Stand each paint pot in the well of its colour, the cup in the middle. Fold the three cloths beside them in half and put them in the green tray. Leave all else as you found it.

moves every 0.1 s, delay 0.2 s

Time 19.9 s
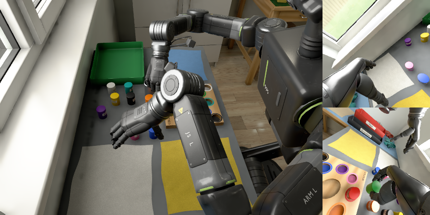C548 R508645404500600500492500400027t515525624i524566625m507568625r490542556l478542550e545618493 L488627341500600500600500502096t515512623i521394624m504394625r487393622l472396602e539604271

R539499521500487499500
R538499520501487499500
R537500519500488500500e524494517
R535499517500489500500e524493516
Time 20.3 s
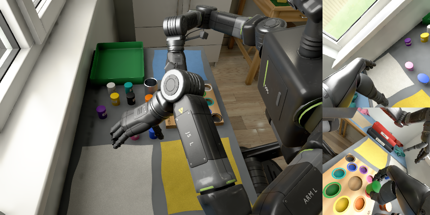C548 R524645413500600500510500401027t515525624i524566625m507568625r490542556l478542550e556617501 L488627341500600500600500502096t515512623i521394624m504394625r487393622l472396602e539604271

R533499516500490499500e523494514
R530500515500492499500
R528502515500494499500t502514497r499501500
R522507511
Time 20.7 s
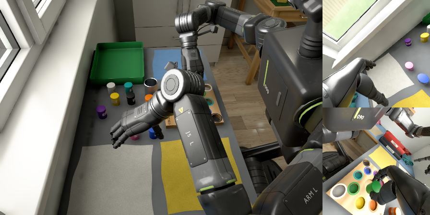C548 R537645419500600500523500403027t515525624i524566625m507568625r490542556l478542550e563615506 L488627341500600500600500502096t515512623i521394624m504394625r487393622l472396602e539604271

R516513508
R509517504
R504517501
R502511500
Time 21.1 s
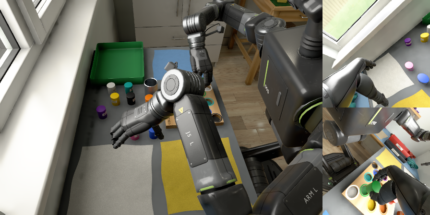C548 R545651424500600500527500404027t515525624i524566625m507568625r489543556l478542550e574614511 L488627341500600500600500502096t515512623i521394624m504394625r487393622l472396602e539604271

hold
hold
hold
R500500499
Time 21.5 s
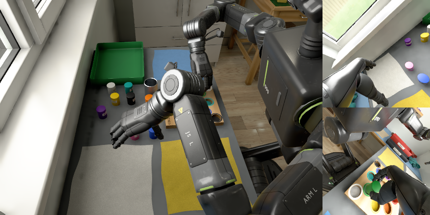C548 R545654424500600500527500404027t515525624i524566625m507567625r489543556l478542550e575614511 L488627341500600500600500502096t515512623i521394624m504394625r487393622l472396602e539604271

R500503499
R501506500
R501507500
R501507500
R500507499
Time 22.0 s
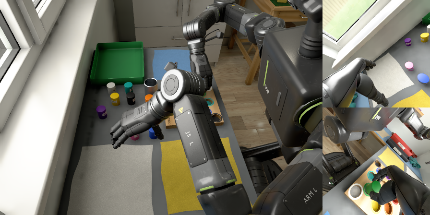C548 R545656424501600500527500404027t515525624i524566625m507567625r489543556l478542550e576615511 L488627341500600500600500502096t515512623i521394624m504394625r487393622l472396602e539604271

R501506499
R501505500
R501504500
R501503500
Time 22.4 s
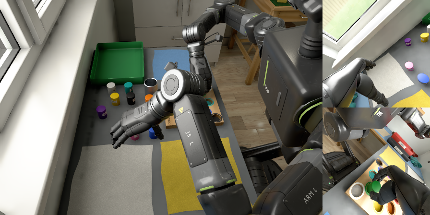C548 R545659424500600500527500404027t515525624i524566625m507567625r489543556l478542550e576616511 L488627341500600500600500502096t515512623i521394624m504394625r487393622l472396602e539604271

hold
hold
Rt501507498i499496499m500497499
Rt500499500i500500501m500499500
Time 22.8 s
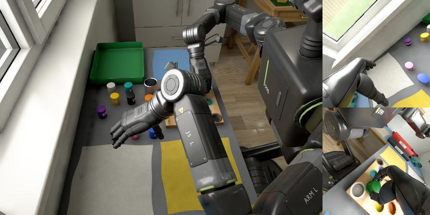C548 R545660424500600500527500404027t515525624i524566625m507567625r489543556l478542550e576616511 L488627341500600500600500502096t515512623i521394624m504394625r487393622l472396602e539604271

Ri500501500m500501500
Rt500499500i500502500m500502500
Rt500499500i500502499m500503500
Rt500498500i500503500m500503500
R501499499t500493500i500509500m500507500r500498503l500499503
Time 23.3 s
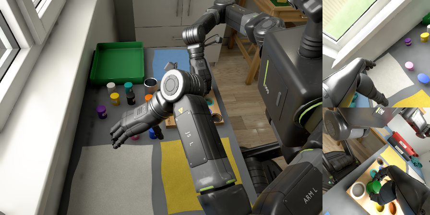C548 R545660424500600500527500404032t515522624i524569625m507570625r489543556l478542550e576616511 L488627341500600500600500502096t515512623i521394624m504394625r487393622l472396602e539604271

Rt500494500r500499503
Rm500505500r500498506l501498506
Rr500500504l501499503
Rr500500502
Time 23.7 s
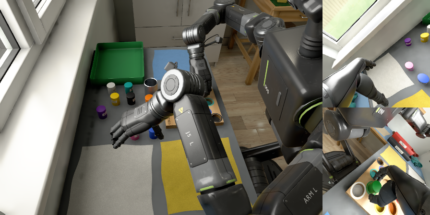C548 R545660424500600500527500404045t515517624i524577625m507576625r490541560l478540554e576616511 L488627341500600500600500502096t515512623i521394624m504394625r487393622l472396602e539604271

Ri499500500r500500502l500500502
R500495500
R500487500r500500502
R501480499r500500502l501500502
R501475499
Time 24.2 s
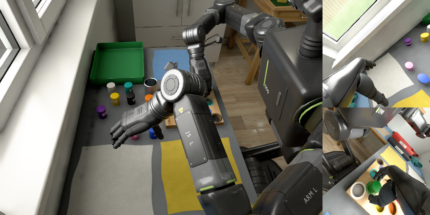C548 R545659424500600500527500404046t515516624i523578625m507577625r490541563l478540558e576616511 L488627341500600500600500502096t515512623i521394624m504394625r487393622l472396602e539604271

R499473499500501500500
R494471499500505500500r500499501
R485475498500508500500t500496500i500504500m500504500
R474484497501511500500e485497495
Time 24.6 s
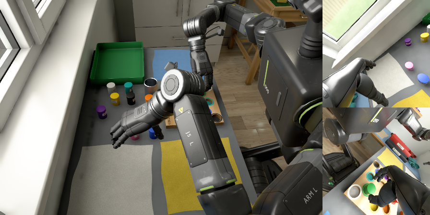C548 R545649424500600500526500403046t515516624i523578625m507577625r490541565l479539559e574613511 L488627341500600500600500502096t515512623i521394624m504394625r487393622l472396602e539604271

R466494495501512500500
R461499494500512500500
R458501494500513500500
R457501495500514501500
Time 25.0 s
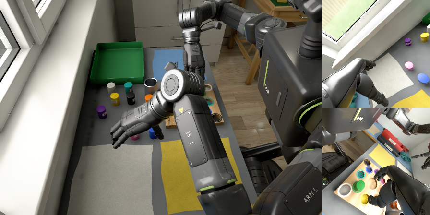C548 R533643422500600500510500401054t515512624i523581625m507581625r490540566l479540559e566614508 L488627341500600500600500502096t515512623i521394624m504394625r487393622l472396602e539604271

R456501494500514501500
R456501494500514501500
R455501494500514501500e479501486
R454501494500515501500
